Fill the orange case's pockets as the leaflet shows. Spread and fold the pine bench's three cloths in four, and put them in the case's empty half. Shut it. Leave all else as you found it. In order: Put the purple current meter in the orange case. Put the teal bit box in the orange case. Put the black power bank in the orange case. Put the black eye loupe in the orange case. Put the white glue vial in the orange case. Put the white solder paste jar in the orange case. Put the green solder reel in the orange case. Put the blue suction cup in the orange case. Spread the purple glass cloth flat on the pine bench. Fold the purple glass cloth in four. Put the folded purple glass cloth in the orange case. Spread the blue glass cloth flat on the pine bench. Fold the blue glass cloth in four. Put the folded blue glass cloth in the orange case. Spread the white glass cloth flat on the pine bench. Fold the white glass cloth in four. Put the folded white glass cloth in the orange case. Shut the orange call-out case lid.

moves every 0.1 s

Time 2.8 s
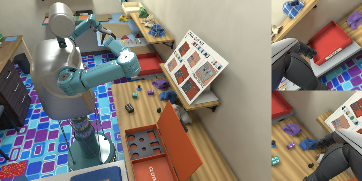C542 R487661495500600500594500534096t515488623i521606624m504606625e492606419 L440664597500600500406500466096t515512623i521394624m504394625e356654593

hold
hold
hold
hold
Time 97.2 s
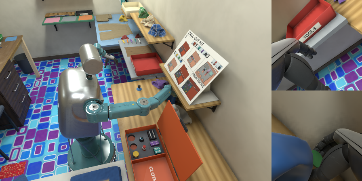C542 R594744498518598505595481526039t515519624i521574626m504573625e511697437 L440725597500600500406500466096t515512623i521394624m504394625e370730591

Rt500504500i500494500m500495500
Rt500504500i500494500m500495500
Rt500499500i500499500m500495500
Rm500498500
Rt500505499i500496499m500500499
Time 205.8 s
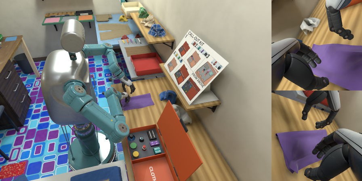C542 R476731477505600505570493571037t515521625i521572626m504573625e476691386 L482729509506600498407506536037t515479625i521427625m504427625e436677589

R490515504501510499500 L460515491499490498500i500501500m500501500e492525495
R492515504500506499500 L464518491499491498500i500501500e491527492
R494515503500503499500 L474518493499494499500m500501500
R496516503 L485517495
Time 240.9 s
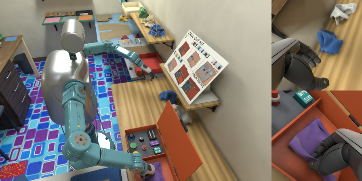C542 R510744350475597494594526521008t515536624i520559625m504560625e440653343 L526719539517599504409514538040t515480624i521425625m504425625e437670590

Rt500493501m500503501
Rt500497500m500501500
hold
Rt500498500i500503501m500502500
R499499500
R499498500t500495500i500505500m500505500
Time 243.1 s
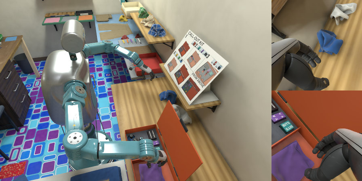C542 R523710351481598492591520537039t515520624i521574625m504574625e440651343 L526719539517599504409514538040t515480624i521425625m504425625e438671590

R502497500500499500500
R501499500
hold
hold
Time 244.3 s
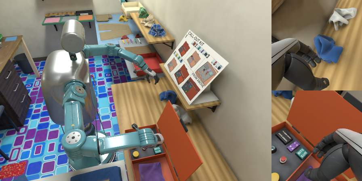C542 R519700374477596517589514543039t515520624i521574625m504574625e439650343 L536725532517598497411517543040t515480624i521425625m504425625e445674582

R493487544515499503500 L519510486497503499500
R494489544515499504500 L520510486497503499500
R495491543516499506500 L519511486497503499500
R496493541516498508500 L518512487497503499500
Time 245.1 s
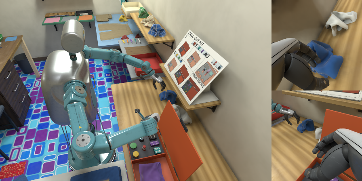C542 R515693411459574553585510553039t515520624i521574625m504574625e448658346 L549734522518598489415521548040t515480624i521425625m504425625e455679566

R498501542516497509500 L504509498
R498500543516497508500 L504509497
R497502543515498509500 L503509498
R498501543515498509500 L502509498
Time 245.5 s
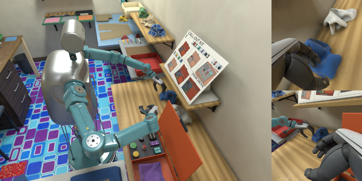C542 R514692429448555566581507558039t515520624i521574625m504574625e455664351 L550738521518598489415521548040t515480624i521425625m504425625e456681562

R498501543516498509500 L502509499
R498501543516498509500 L503510498
R497502543515497509500 L503510498
R497501543515497508500 L502509499
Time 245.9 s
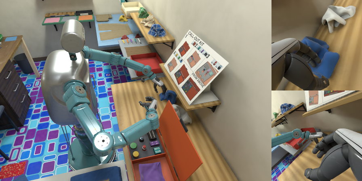C542 R512692448440532573578505562039t515520624i521574625m504574625e462675358 L551742520518598490415521548040t515480624i521425625m504425625e456683558

R498501540514498508500 L502508499
R498501534512499507500e508528523 L502508499
R498501524509499505500e503524519 L502506499
R499501515505500503500e501517513 L501503499
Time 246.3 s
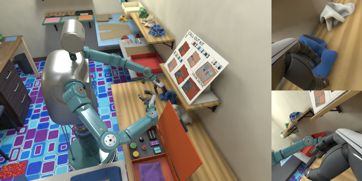C542 R511691462435513575576501565039t515520624i521574625m504574625e466686368 L552745520518598489415521548040t515480624i521425625m504425625e457684554

R500500507502500501500
R500500502501500500500
hold
L500500500
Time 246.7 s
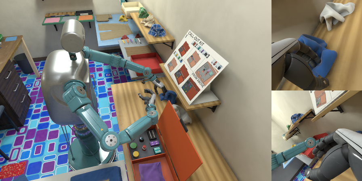C542 R511691464435510575576500565039t515520624i521574625m504574625e466688369 L552745520518598490415521548040t515480624i521425625m504425625e457684554

hold
L500501500
L501502500
L501502500
L500502499
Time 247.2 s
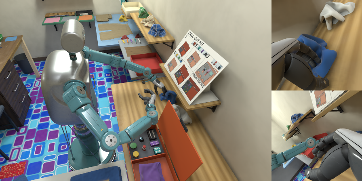C542 R511691464435510575576500565039t515520624i521574625m504574625e466688369 L552746520518598489415521548040t515480624i521425625m504425625e457684553

L500503500t500498500
L500503500t501494500i500503500m500502500
L501503500t500497500i500502500
Lt500497500i500502500
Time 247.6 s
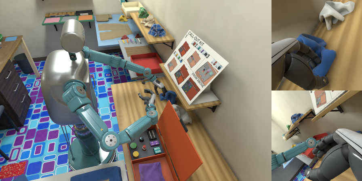C542 R511691464435510575576500565039t515520624i521574625m504574625e466688369 L553746520518598489415521548035t515477624i521427625m504427625e457684552

L500503500t500491498i500506499m500504499
Lt501487497i500508498m500505499
Lt501483495i500511497m500506498
Lt501485496i499510498m500506499
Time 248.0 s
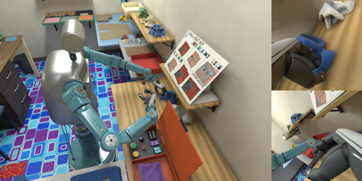C542 R511691464435510575576500565039t515520624i521574625m504574625e466688369 L553747520518598490415520548012t516462621i521437623m504433624e457685552

Lt500495500i500504500m500503500
L500501499t500501501m500502500
L501502500t499505502
L501503500t499505502i500498501m500501501
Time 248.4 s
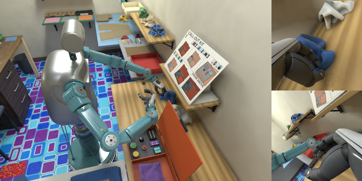C542 R511691464435510575576500565039t515520624i521574625m504574625e466688369 L553747520518598489415521548009t516461621i521440623m504435624e457685551

L500503500t499505502i500497501
Lt500505502
L500503500
L500504500500500500500t500505502i500499501
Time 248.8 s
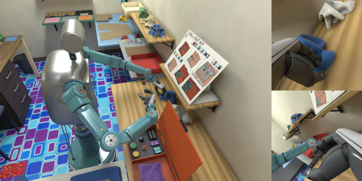C542 R511691464435510575576500565039t515520624i521574625m504574625e466688369 L553747519518598489415521548012t515463622i521437624m504436625e458685550

Lt500505502
L499504501t500506502
L499503501t500504501i500503500m500503500
Lt500499500i500503499m500501500
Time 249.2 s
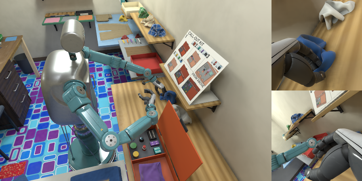C542 R511691464435510575576500565039t515520624i521574625m504574625e466688369 L553747519518598489415521548011t515464623i521438625m504437625e458685550

Lt501492498i500507498m500503499
Lt501488496i500509497m500504498
Lt502482493i499512496m500507498
R500500500 L500501500t502483492i499512495m500507497
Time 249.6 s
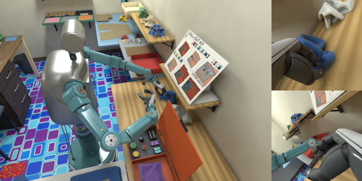C542 R511691464435510575576500565039t515520624i521574625m504574625e466688369 L553748520518598489415521548000t516457621i521443624m504442623e458685550

L500501500t502484493
L500502500i500512496m500504499
Lt502486494i500511496
hold
L500503500t501488496i499510497
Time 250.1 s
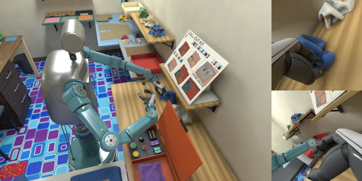C542 R511691464435510575576500565039t515520624i521574625m504574625e466688369 L553748520518598489415521548000t516457621i522442624m504443623e458685550

Lt501490496i499509497m500502499
Lt502483493i499514495m501505498
Lt502481491i499515494m501506498
L499503500i499516494
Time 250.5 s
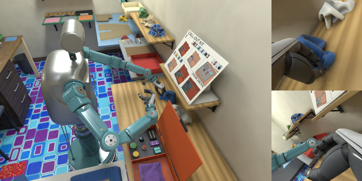C542 R511691464435510575576500565039t515520624i521574625m504574625e466688369 L553748520518598489415521548000t517456622i522443624m505444624e458685550

Lt502480491
L499502500
Lm500506497
L499503500t501479490i497517493
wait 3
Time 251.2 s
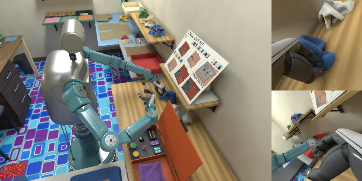C542 R511691464435510575576500565039t515520624i521574625m504574625e466688369 L553748519518598489415521548000t516456622i520442625m504445623e458685550

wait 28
Lm500505498
hold
hold
hold
hold
hold
hold
hold
hold
hold
hold
hold
hold
L499498500
L498495500
L496488500
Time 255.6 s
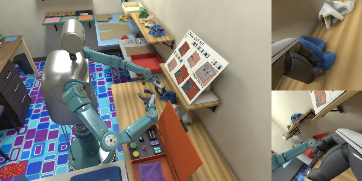C542 R511691464435510575576500565039t515520624i521574625m504574625e466688369 L553747519518598489415521548000t516456622i520442625m504446623e457685552

L493481499
L490477499
L488476499
L483475498500502501500
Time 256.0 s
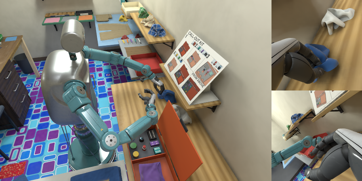C542 R511691464435510575576500565039t515520624i521574625m504574625e466688369 L549738519518598490415521548000t516456622i520442625m504446623e455682562

L479473496501503502500
L476472496502504503500
L475473495502505503500e493484522
L475473495501505503500e493483520
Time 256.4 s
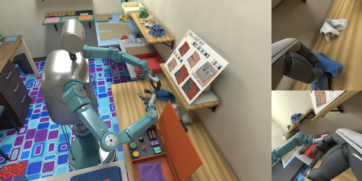C542 R511691464435510575576500565039t515520624i521574625m504574625e466688369 L539727518515598491417517553000t516456622i520442625m504446623e451676573

L475473495501504503500
L475471495502505503500
L475470495502505503500t502479490
L475468494501506503500
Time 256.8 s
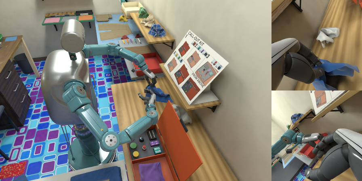C542 R511691464435510575576500565039t515520624i521574625m504574625e466688369 L529715516511599493420513558000t516456622i520442625m504446623e448670580

L476467494501506502500
L476466494501506502500i500519492m501505498
L476466494502505502500
L477466494502505502500
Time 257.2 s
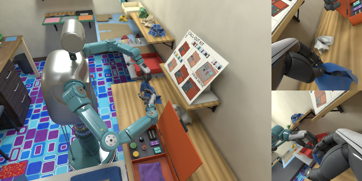C542 R511691464435510575576500565039t515520624i521574625m504574625e466688369 L518701513509599494424510564000t518456622i524442625m505447623e446664584

L477466494501506503500e498478506
L477466494501506503500e498479505
L477465494502506502500t501479490
L477465493502505502500
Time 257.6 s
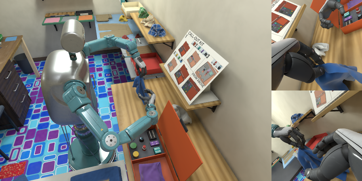C542 R511691464435510575576500565039t515520624i521574625m504574625e466688369 L508687511505600496430507571000t518455622i526443625m505447623e446655586

L478465494501505502500
L480465494501506502500m500505498
L481465494501506502500
L482466494501506502500
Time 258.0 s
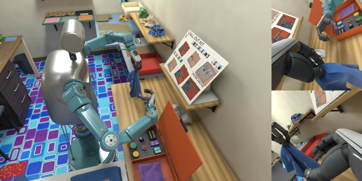C542 R511691464435510575576500565039t515520624i521574625m504574625e466688369 L500672509503600497435504576000t518455622i526443625m505448623e446648586

L484466494501506501500
L485466494501506501500t500478489e501480496
L486466494501506501500e502480494
L486466495501506501500e501480494
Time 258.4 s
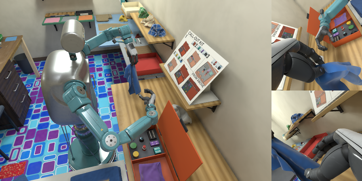C542 R511691464435510575576500565039t515520624i521574625m504574625e466688369 L493658506502600499442502581000t518455622i526443625m505448623e446640584

L486466494501506501500
L487468495501505501500
L489470495500505501500
L490473495500504501500
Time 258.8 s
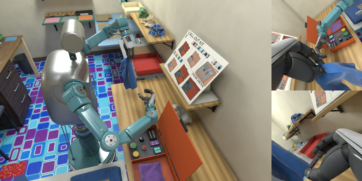C542 R511691464435510575576500565039t515520624i521574625m504574625e466688369 L487645504501600500448501586000t518455622i526443625m505448623e447633580

L491477496500504500500
L493482497501503500500
L495486498501502500500
L496491499500502501500
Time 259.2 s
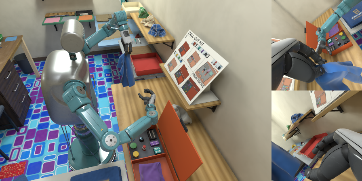C542 R511691464435510575576500565039t515520624i521574625m504574625e466688369 L484637503500600500452500588000t518455622i526443625m505448623e448628578

L498494499
hold
hold
L500500500
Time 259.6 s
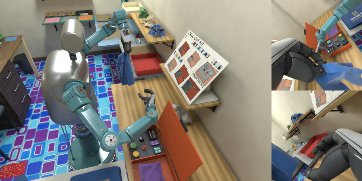C542 R511691464435510575576500565039t515520624i521574625m504574625e466688369 L484635503500600500453500588000t518455622i526443625m505448623e448628577

hold
hold
hold
hold
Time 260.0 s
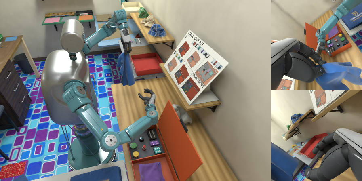C542 R511691464435510575576500565039t515520624i521574625m504574625e466688369 L484635503500600500453500588000t518455622i526443625m505448623e448628577

hold
hold
hold
hold
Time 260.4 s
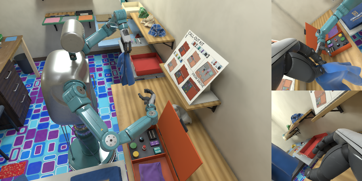C542 R511691464435510575576500565039t515520624i521574625m504574625e466688369 L484635503500600500453500588000t518455622i526443625m505448623e448628577

hold
hold
hold
hold
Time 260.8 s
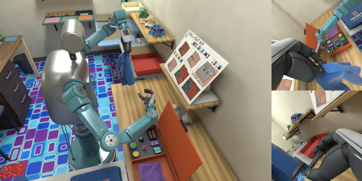C542 R511691464435510575576500565039t515520624i521574625m504574625e466688369 L484635503500600500453500588000t518455622i526443625m505448623e448628577

hold
hold
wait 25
R499501501499498497500
R499502501498496493500
